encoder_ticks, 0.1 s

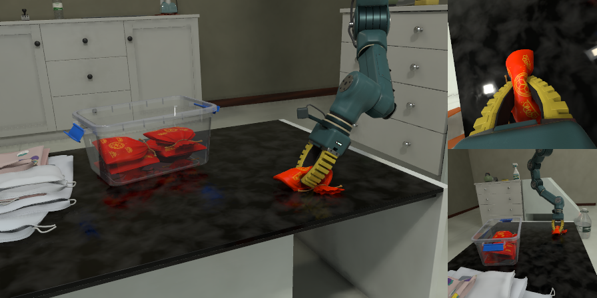R joints -58 -48 44 67 -37 -52 -98, 258 114 12, 55 -2 -84, -5 -100 -1, 9. Torso joints 63. Camera 713 880 379, -32 -90 -31, -94 34 -4
1387,1503,2552,2805,1621,1461,931,9,63

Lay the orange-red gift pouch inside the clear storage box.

1389,1474,2577,2837,1636,1436,906,9,63
